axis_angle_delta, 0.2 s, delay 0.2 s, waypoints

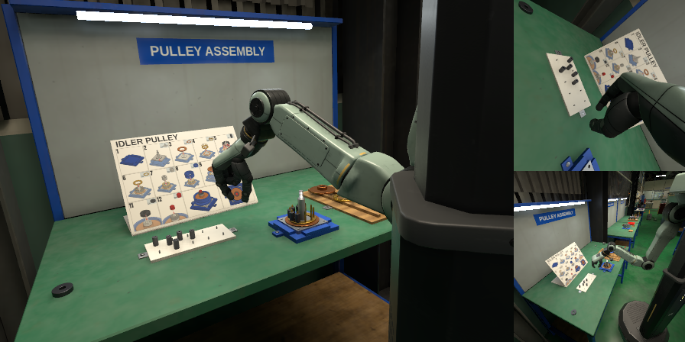R 326 467 111, 25 -1 -97, 18 98 4, 11, tips 20 35 149, 21 78 150, 8 53 89, -13 49 79. Base. Camera -360 150 352, 91 34 -23, 33 -94 -7

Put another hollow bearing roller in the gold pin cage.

position: -3.6 9.1 -2.4; rotation: 0.17 0.07 -0.98 4.0; thumb: 0.0 0.1 0.0; index: 0.0 0.0 0.0; middle: 0.0 0.0 0.0; ring: 0.0 0.0 0.0
base: 0.0 0.0 0.0
